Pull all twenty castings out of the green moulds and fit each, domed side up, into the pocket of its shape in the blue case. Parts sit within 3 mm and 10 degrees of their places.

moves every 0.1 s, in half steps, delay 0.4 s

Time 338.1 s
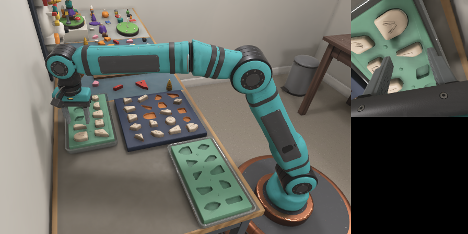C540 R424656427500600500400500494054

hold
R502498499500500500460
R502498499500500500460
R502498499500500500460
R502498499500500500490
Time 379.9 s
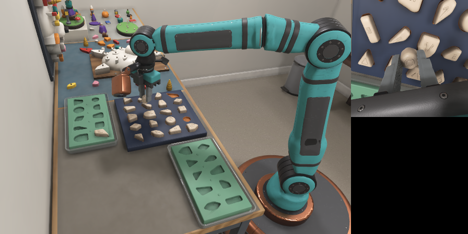C540 R486650457499600500575501434024

R613518472
R585520477
R552516487
hold
R511502499
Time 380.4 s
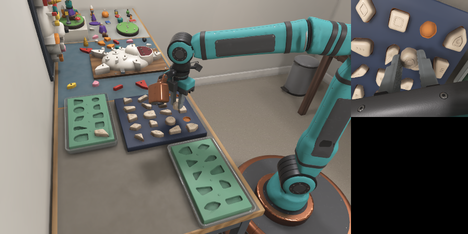C540 R515651450499600500576501434024

hold
hold
hold
R502514499
R502532499
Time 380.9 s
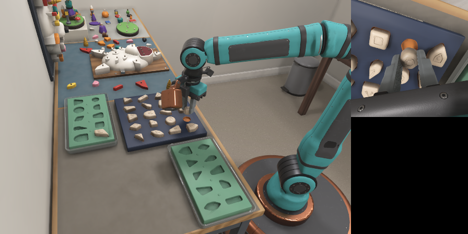C540 R521654448500600500575500434024

R502546499
R502548499
R502538499
R502530499
hold
hold
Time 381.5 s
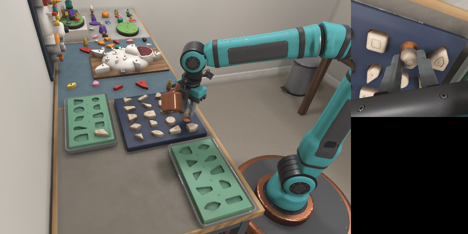C540 R521659448500600500575500434024

hold
hold
R503498501500498500510
hold
hold
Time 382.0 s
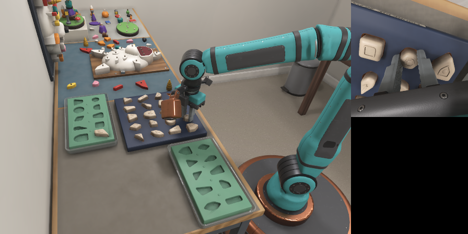C540 R521664448500600500575500434024

R502498499
R502494499
R502474499
R499452498500502500500
R480438492498510501500
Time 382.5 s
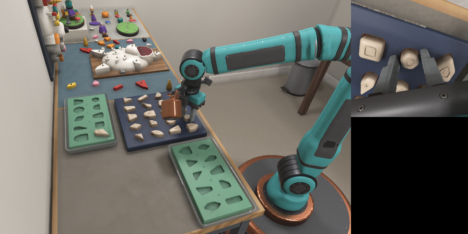C540 R521664448500600500576500435034

R458440483496520502500
R423456472497530504500
R395472461496540504500
R373484452496544506500
R359492448495548507500
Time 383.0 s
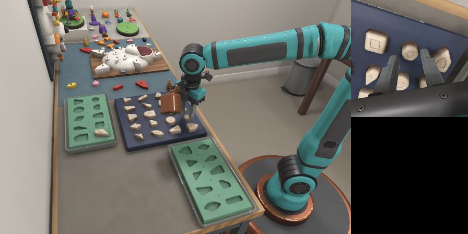C540 R519656447500600500573500432034

R354496446496548506500
R353498444497548508500
R352498442497548508500
R352498442497548508500
R350498443496548509500
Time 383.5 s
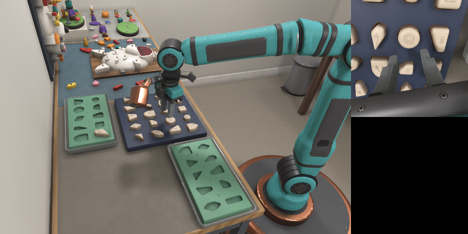C540 R495653439496600498551500414034

R353500444498548510500
R359502448498546510500
R375502451500544509500
R397504460499536507500
R425506471501528506500
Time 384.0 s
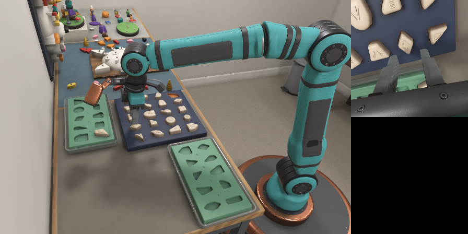C540 R466653429491600498520500402034

R455504482500516504500
hold
R494498496
hold
hold
